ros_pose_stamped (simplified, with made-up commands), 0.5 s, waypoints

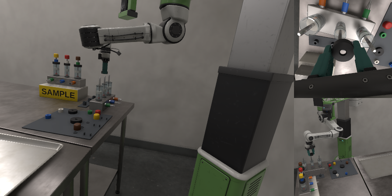R 760 166 244, 0 0 -100, -96 27 0, 42. Base. Camera -314 545 373, 79 -56 -24, -55 -83 12
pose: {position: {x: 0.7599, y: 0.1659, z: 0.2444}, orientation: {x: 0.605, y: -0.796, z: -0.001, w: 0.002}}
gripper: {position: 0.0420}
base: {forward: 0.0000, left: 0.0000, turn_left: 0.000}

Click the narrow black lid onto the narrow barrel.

pose: {position: {x: 0.7655, y: 0.1602, z: 0.2437}, orientation: {x: 0.604, y: -0.797, z: 0.001, w: -0.001}}
gripper: {position: 0.0294}
base: {forward: -0.0001, left: 0.0000, turn_left: 0.000}
